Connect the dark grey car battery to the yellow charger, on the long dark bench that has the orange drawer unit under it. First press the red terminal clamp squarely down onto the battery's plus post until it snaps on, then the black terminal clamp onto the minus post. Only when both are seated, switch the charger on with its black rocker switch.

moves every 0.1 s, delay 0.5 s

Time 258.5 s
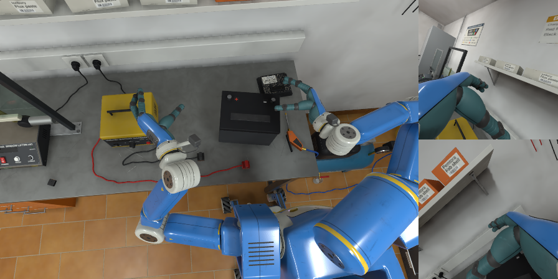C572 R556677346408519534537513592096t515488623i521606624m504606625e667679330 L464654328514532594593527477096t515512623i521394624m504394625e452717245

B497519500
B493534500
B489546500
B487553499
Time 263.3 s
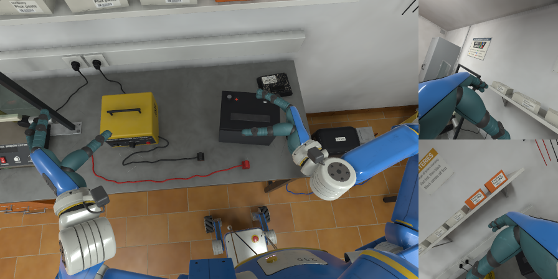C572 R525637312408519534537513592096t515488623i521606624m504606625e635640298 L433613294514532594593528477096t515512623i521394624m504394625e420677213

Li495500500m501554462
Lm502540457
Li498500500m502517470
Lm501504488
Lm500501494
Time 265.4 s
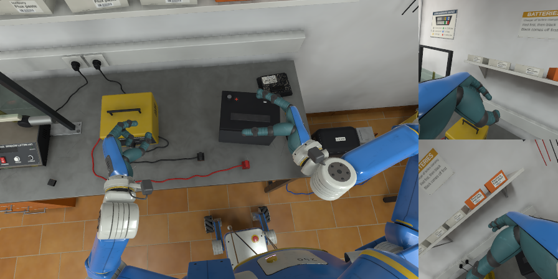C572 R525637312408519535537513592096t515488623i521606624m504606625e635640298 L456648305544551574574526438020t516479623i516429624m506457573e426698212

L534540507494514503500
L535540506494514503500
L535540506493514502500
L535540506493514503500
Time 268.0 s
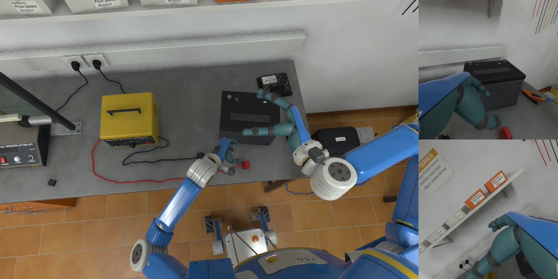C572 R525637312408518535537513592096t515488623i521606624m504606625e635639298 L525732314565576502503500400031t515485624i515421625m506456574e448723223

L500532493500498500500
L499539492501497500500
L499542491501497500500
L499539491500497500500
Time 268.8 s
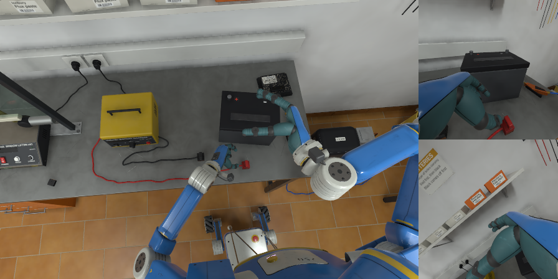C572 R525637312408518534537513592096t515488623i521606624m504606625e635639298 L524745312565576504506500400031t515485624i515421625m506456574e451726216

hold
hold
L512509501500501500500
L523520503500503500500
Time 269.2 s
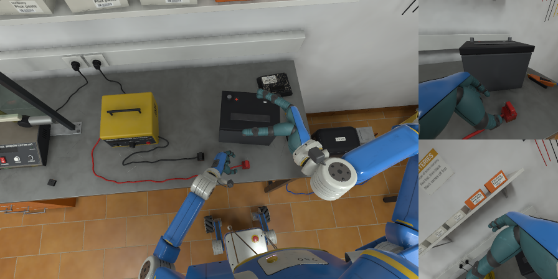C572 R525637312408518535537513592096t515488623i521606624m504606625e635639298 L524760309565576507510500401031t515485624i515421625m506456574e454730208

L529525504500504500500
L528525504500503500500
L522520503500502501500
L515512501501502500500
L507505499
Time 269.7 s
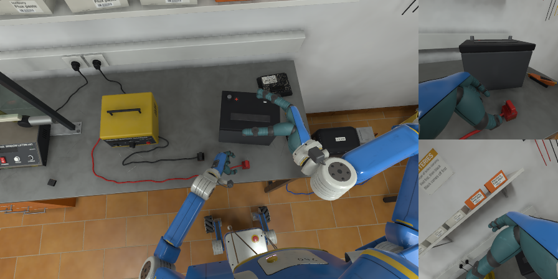C572 R525637312408518535537513592096t515488623i521606624m504606625e635639298 L525762309565576506510500401031t515485624i515421625m506456574e456731208

L502501499500500500500
hold
hold
hold
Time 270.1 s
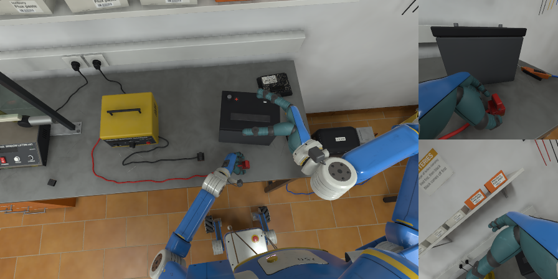C572 R525637312408518535537513592096t515488623i521606624m504606625e635639298 L536772311565576503505500400031t515485624i515421625m506456574e463735213

L500499500t500494500i500505500
L500500500
Li500505500
Lt500496500i500505500
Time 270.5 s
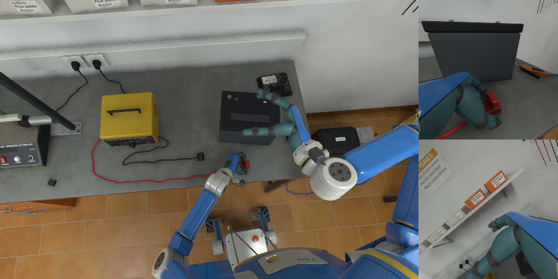C572 R525637312408518534537513592096t515488623i521606624m504606625e635639298 L538774311565576503505500400031t515485624i515421625m506456574e464735213

L501499499i500505500
Lt500497500i500505500
Lt500497500i500505500
Lt500496500i500505500
Li500506500
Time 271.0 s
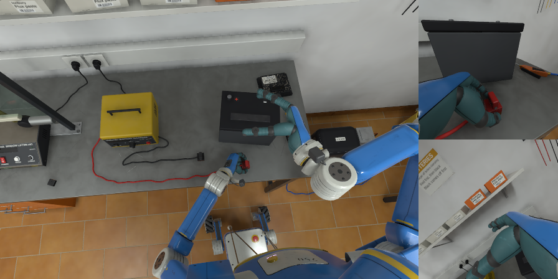C572 R525637312408518535537513592096t515488623i521606624m504606625e635639298 L537774311565576503505500400024t515480624i515425625m506456574e464735214

Lt501491498i501511497m500500499
Lt503469489i505531487m500500497
Lt506452475i509545472
Lt508448470i510547468m500500497
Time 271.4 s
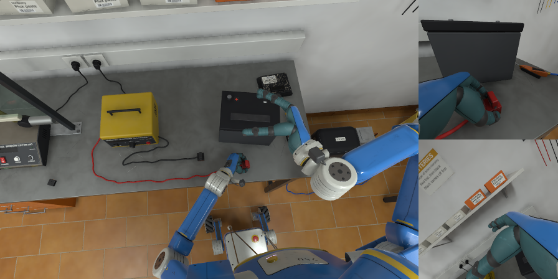C572 R525637312408518535537513592096t515488623i521606624m504606625e635639298 L538774311565576503505500400018t515477624i515431626m506456574e464735214

Lt508448470i510549467m500500497
Lt508450471m500500497
Lt507454473i511553465m500500497
Lt506456474i512556464m500500497
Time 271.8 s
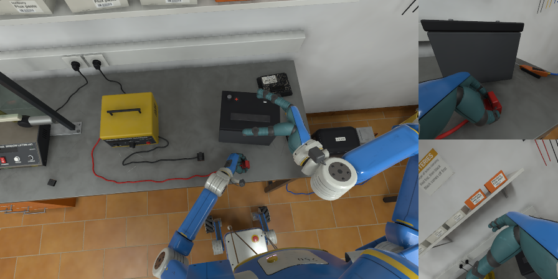C572 R525637312408518535537513592096t515488623i521606624m504606625e635639298 L538774311565576503505500400014t515475624i516435625m506456572e464735214

L500496499
L498489499t506457475m500500497
L496479499
L493466499
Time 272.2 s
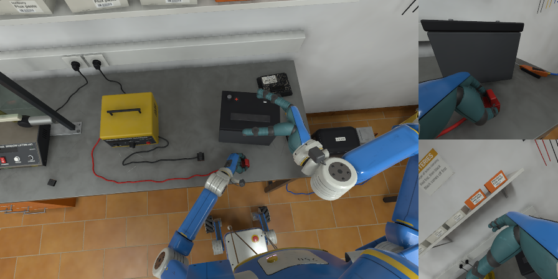C572 R525637312408518535537513592096t515488623i521606624m504606625e635639298 L538774311565576503505500400011t515469623i515429625m506456569e465735214

L492456499m500499498
L491450500
L490448501500499500500
L489448503500498500500
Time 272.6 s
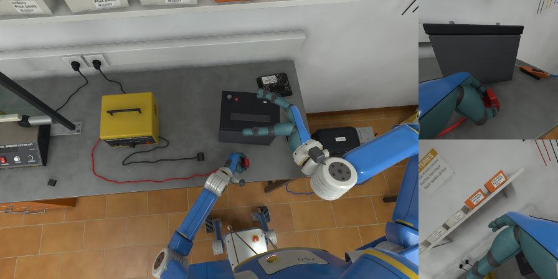C572 R525637312408518534537513592096t515488623i521606624m504606625e635639298 L537772311565576503505500400010t515468622i515428625m506456565e464735213

L489448505500496500500
L488449509500494500500
L487451513500491500500
L487455519500488500500
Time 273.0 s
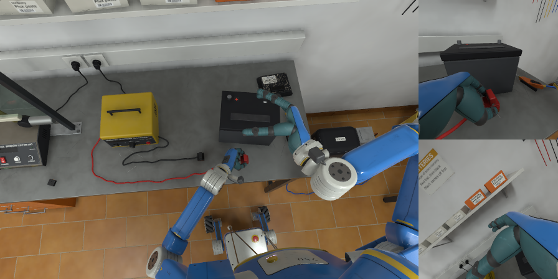C572 R525637312408518534537513592096t515488623i521606624m504606625e635639298 L534754312565576503505500400011t515468622i515428625m506455563e460732215

L488461523500485500500
L489469527500482500500
L490477528500482501500
L491483528500482501500
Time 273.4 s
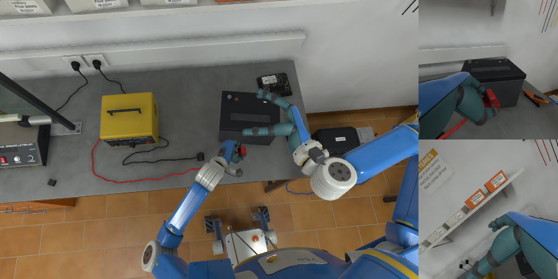C572 R525637312408518535537513592096t515488623i521606624m504606625e635639298 L528733315565576508512500401011t515468622i515428625m506455563e456729221

L491486528501482500500
L492487528501482500500e515493525
L492488528500482501500e515491526
L490490532500482501500e516490527
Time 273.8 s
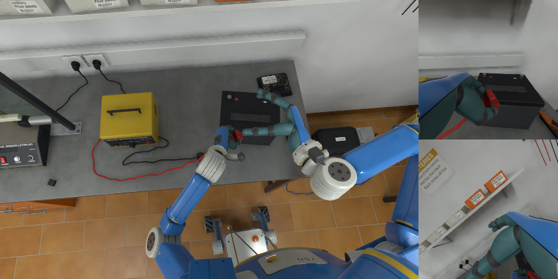C572 R525637312408518535537513592096t515488623i521606624m504606625e635639298 L523718326561576522534500406011t515468622i515428625m506455563e459727233

L489496536500484500500e516490524
L488507539500489500500e512491519
L488515538500494501500e508492514
L489517530501497501500e504495509
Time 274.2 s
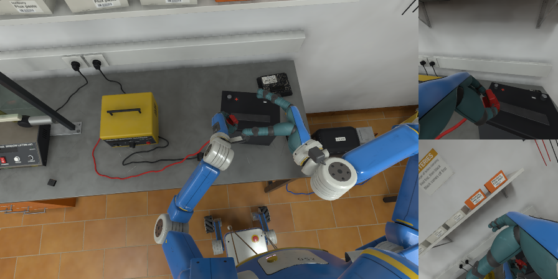C572 R525637312408518535537513592096t515488623i521606624m504606625e635639298 L519713339554576537557500418011t514468622i515428625m506455563e465725243

L492513520501499500500
L496506509
hold
L500498498
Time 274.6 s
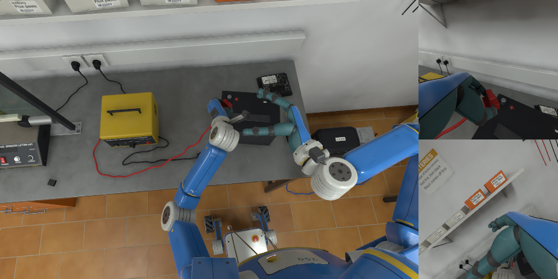C572 R525637312408518535537513592096t515488623i521606624m504606625e635639298 L513714355545576547572499431011t514468622i515428625m506455563e471721253

hold
hold
L507500505
L514501512
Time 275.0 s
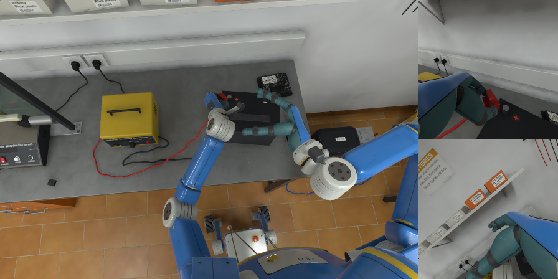C572 R525637312408518534537513592096t515488623i521606624m504606625e635639298 L511719363544576548573500432011t514468622i515428625m506455563e473719256

L518502515
L517503514t507458476i512557464
L512503509
L506502504
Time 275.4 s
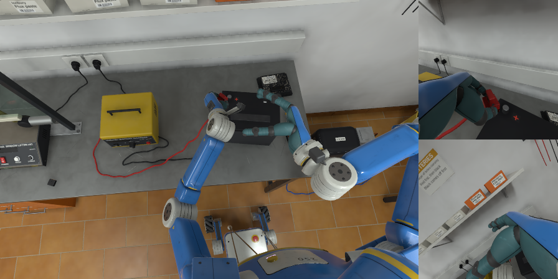C572 R525637312408518535537513592096t515488623i521606624m504606625e635639298 L511719363544576548573500432011t514468622i515428625m506455563e473719255

L502503501
L500503499
L500504498
L500504498
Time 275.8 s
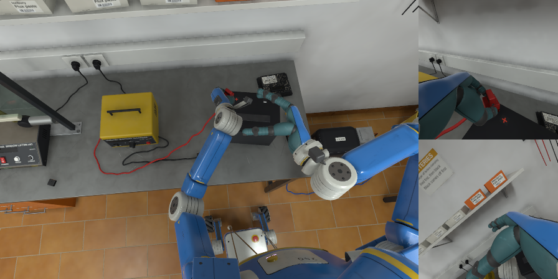C572 R525637312408518535537513592096t515488623i521606624m504606625e635639298 L518721370544576548573500432011t514468622i515428625m506455563e478717260

L500505499
L500505499
hold
hold
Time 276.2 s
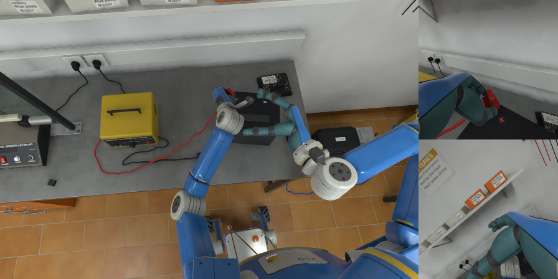C572 R525637312408518534537513592096t515488623i521606624m504606625e635639298 L519723371544576548573500432011t514468622i515428625m506455563e480717261

hold
hold
L500502499
L500506499
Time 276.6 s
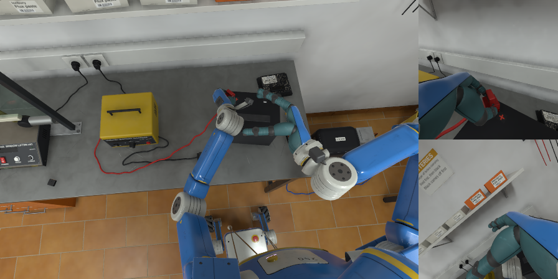C572 R525637312408518534537513592096t515488623i521606624m504606625e635639298 L519725371544576548573500432011t514468622i515428625m506455563e480718260

L500508499
L500508498
L500510498
L500513499
L500516499
L500520500e499502498
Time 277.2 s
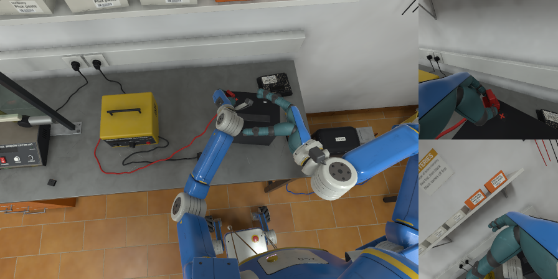C572 R525637312408518535537513592096t515488623i521606624m504606625e635639298 L519727371544576548573500432011t514468622i515428625m506455563e480719259

L499523500t506457473i511556467
L499525501
L499524501
hold
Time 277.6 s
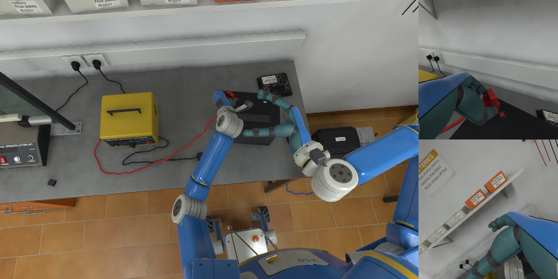C572 R525636311408518535537513592096t515488623i521606624m504606625e635639298 L519728371544575549573502432010t516467622i516428625m506455563e480719258

hold
Lt503462476
hold
L498518502
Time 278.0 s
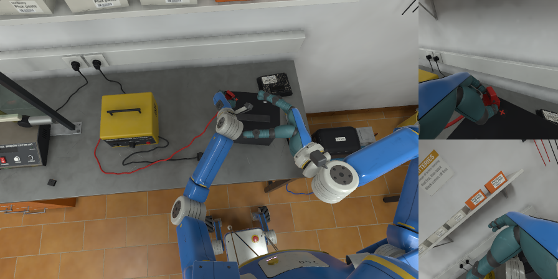C572 R525636311408518535537512592096t515488623i521606624m504606625e635640298 L519729370544574550573503432009t519464621i516425624m506455563e480720258

L499512502
L499505501
L499499501
L499496500
L499495500
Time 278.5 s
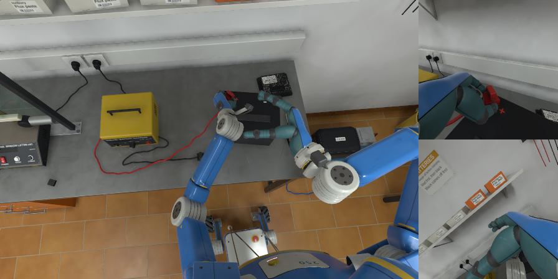C572 R526636310408518535537512592096t515488623i521606624m504606625e635640298 L519730370544574551573503431008t520463620i515423624m506455563e480720258

L498495499
L498495499
hold
hold
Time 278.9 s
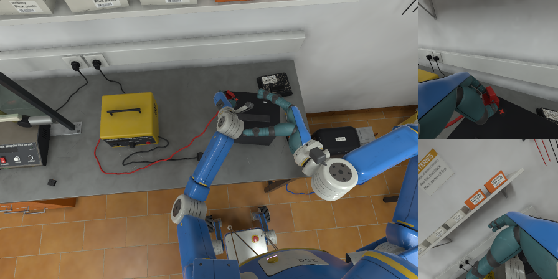C572 R525637312408518535537513592096t515488623i521606624m504606625e635640298 L520729370544576548573501432008t518463621i514424624m506455563e480720258

L498496499t503478490i506534491
Lt501500500i500501500
Lt500501500i499497500
Lt499502499i498494499
Lt499513501i499491500m500501503
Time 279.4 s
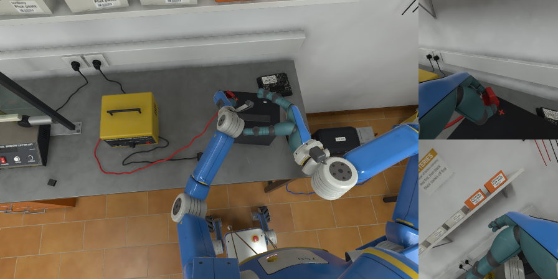C572 R525637312408518535537513592096t515488623i521606624m504606625e635639298 L520729370544576548573500432008t517463621i514424624m506455563e480719259

Lt499519502i501494501m500501506
Lt499516502i501499501m500500506
Lt499507501i501505500m500500506
L498496497m500500505
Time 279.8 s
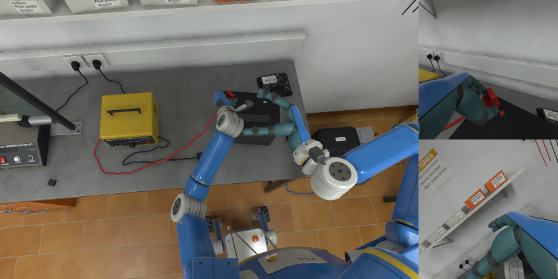C572 R525637312408518534537513592096t515488623i521606624m504606625e635639298 L519728370544576548573500432013t517467622i514423625m506455563e480719259

L495491493m500500504
L490484487
L485478480500501500500
L482481471500504500500t500501500m500500501e476503484
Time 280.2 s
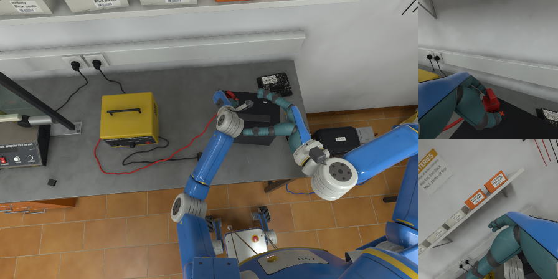C572 R525637312408518534537513592096t515488623i521606624m504606625e635639298 L519728370544576548573500432032t516484624i514416625m506456568e480719259

L480493461500508500500e469508472
L481504454500512500500
L483512452500514500500
L484515452500515500500
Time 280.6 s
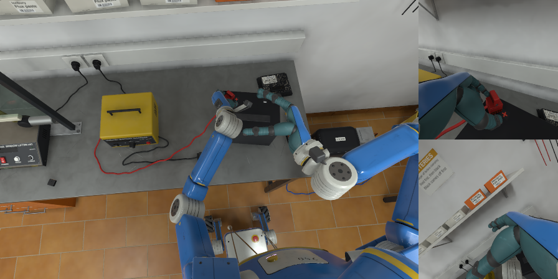C572 R525637312408518534537513592096t515488623i521606624m504606625e635639298 L517725368544576548573500432032t515485624i515420625m506456573e478719258

L486517452500515500500
L486517452500515499500
L486516453499514499500
L485516453500514500500e469489451
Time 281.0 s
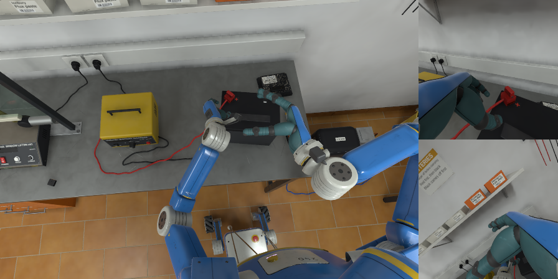C572 R525637312408518534537513592096t515488623i521606624m504606625e635639298 L510721355548576544568500427032t515486624i515420625m506456574e466723247

L486516453500515500500e470484452
L486517453500515500500e473480452
L485517453500515500500
L483522457499513500500
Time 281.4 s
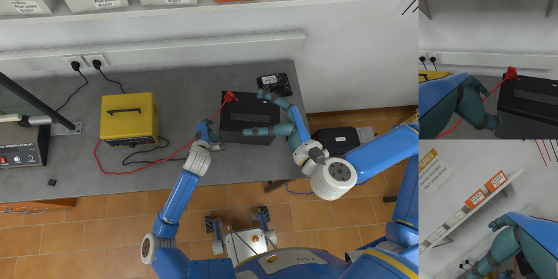C572 R525637312408518534537513592096t515488623i521606624m504606625e635639298 L504728335556576534551501414032t515486624i515420625m506456574e454726226

L479528466499511500500
L475535478500508499500
L473540490
L473540503500502500500
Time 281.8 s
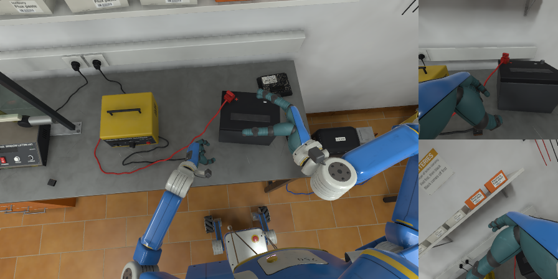C572 R525637312408518534537513592096t515488623i521606624m504606625e635639298 L497736313562576520529501404032t515486624i515420625m506456574e442720205

L475538516
L479530529
L485520540
L491509541
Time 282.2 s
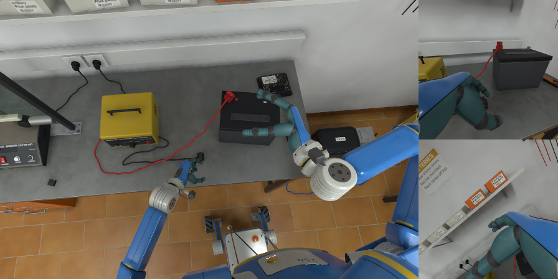C572 R525637312408518534537513592096t515488623i521606624m504606625e635639298 L490746299564576510515500401032t515486624i515420625m506456574e434710190

L495504535
L499501522
L500499509
hold
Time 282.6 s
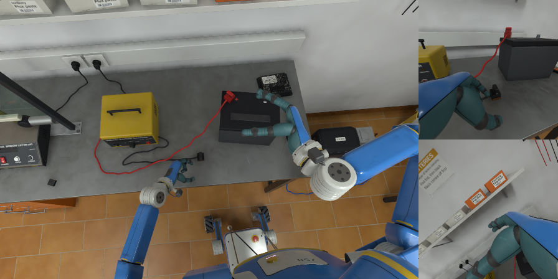C572 R525637312408519535537513592096t515488623i521606624m504606625e635639298 L478763302565575508512500401032t515486624i515420625m506456574e435712195

hold
hold
L512504501
L522509502500501500500
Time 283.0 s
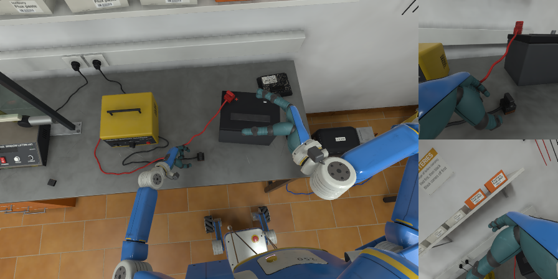C572 R525637312408519534537513592096t515488623i521606624m504606625e635639298 L474767318565575508512500401032t515486624i515420625m506456574e439716209

L527512503
L524511503500501501500
L520509502i501500501
L514505501500501500500
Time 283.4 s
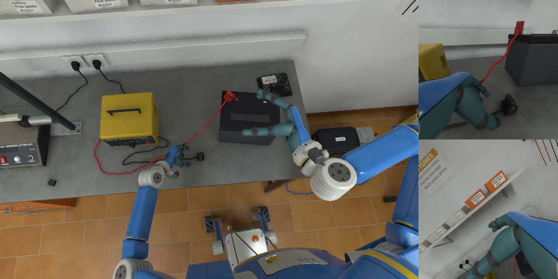C572 R525637312408518535537513592096t515488623i521606624m504606625e635639298 L474767319565576508512500401032t515486624i515421625m506456574e439716210

L508502499
hold
hold
hold
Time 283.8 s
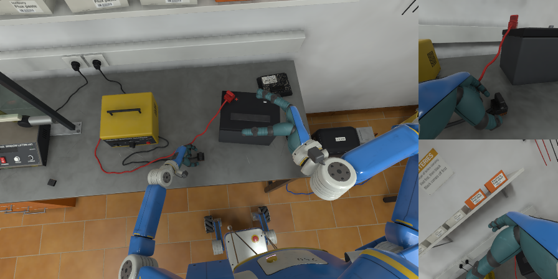C572 R525637312408519535537513592096t515488623i521606624m504606625e635639298 L483772320565576507511500401032t515486624i515421625m506456574e442720212

Lt500495500i499505499
hold
Li500505500
Lt500496500i500504500
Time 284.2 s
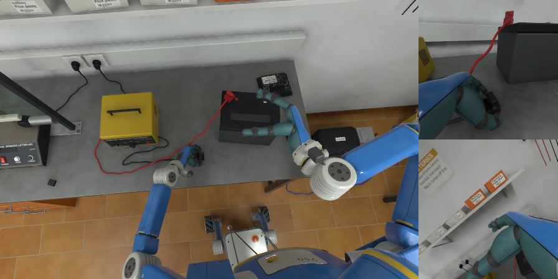C572 R525637312408519535537513592096t515488623i521606624m504606625e635639298 L487774320565576506510500400032t515486624i516420626m506456574e444721213

Li500504500
Lt500497500i500505500
Lt500497500i500505500
Lt500497500i500505500
Lt500496500i500505500
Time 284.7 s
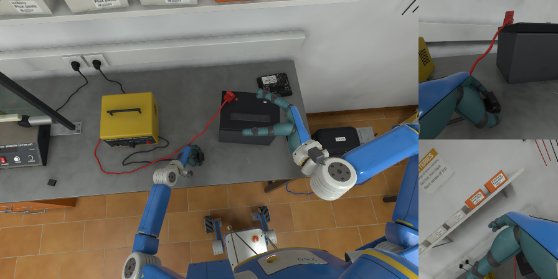C572 R525637312408518535537513592096t515488623i521606624m504606625e635639298 L487774320565576506510500400026t515482624i515425625m506456574e444721213

Li500502500
Lt501480495i503520494m500500499
Lt504460484i507539481m500500497
Lt507447470i511550466
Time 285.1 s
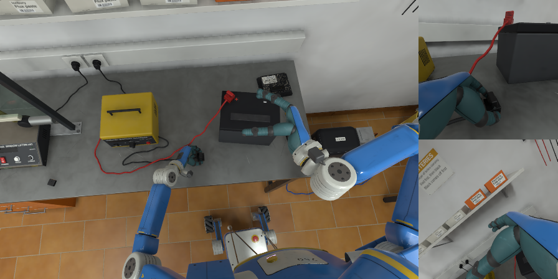C572 R525637312408518535537513592096t515488623i521606624m504606625e635639298 L487774320565576506510500400019t515478624i515431625m506456574e444721213

Lm500500497
Li511550466m500500497
Lm500500497
Lm500500497
hold
Lm500500497
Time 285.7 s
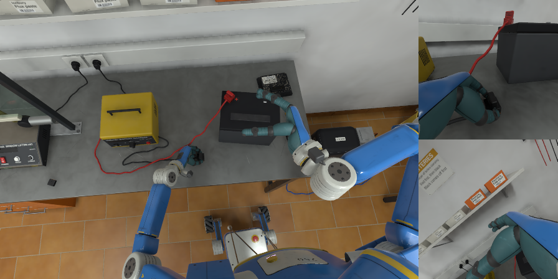C572 R525637312408519535537513592096t515488623i521606624m504606625e635639298 L487774320565576506510500400013t515474624i515434625m506456572e444721213

L501497499
L501490498m500500497
L501479497
L501465494
